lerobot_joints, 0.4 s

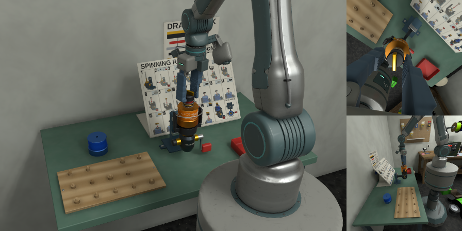R joints -21 14 122 0 43 159, 433 153 270, 1 0 -100, 67 -75 0, 46. Torso joints 253. Base. Camera -631 266 836, 85 -4 -52, -3 -100 2
{"j1.pos": -20.8, "j2.pos": 14.3, "j3.pos": 121.9, "j4.pos": 0.0, "j5.pos": 43.2, "j6.pos": 159.1, "grip.pos": 51, "t1.pos": 253.3, "forward.pos": 0.0, "left.pos": 0.0, "turn_left.pos": 0.0}

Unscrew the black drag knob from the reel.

{"j1.pos": -20.7, "j2.pos": 14.1, "j3.pos": 122.2, "j4.pos": 0.0, "j5.pos": 43.3, "j6.pos": 166.4, "grip.pos": 51, "t1.pos": 253.3, "forward.pos": 0.2, "left.pos": -0.2, "turn_left.pos": 0.0}
